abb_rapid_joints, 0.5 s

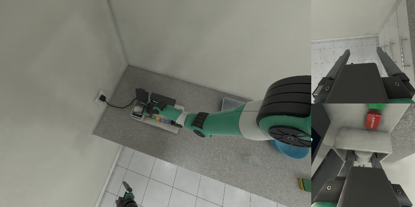R joints 15 7 62 18 -31 152, 421 -273 72, 64 -1 -77, 0 100 -2, 43. L joints 0 -8 86 0 -50 0, 329 200 74, 48 0 -88, 0 -100 0, 80. Torso joints 587. Base. Camera 218 -53 888, 12 -34 -93, -95 -32 0
T_ROB_R: MoveAbsJ [14.9,6.5,62.0,17.7,-30.5,152.4], vmax, fine, tool0;
T_ROB_R: g_MoveTo 42.6;
T_ROB_L: MoveAbsJ [0.0,-8.3,86.5,0.0,-49.5,0.0], vmax, fine, tool0;
T_ROB_L: g_MoveTo 80.0;
Set_torso [587.1];
Set_base [0.0,0.0,0.0];

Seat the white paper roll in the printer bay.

T_ROB_R: MoveAbsJ [14.8,9.6,51.9,22.2,-23.8,147.4], vmax, fine, tool0;
T_ROB_R: g_MoveTo 54.5;
T_ROB_L: MoveAbsJ [0.0,-8.3,86.5,0.0,-49.6,-0.1], vmax, fine, tool0;
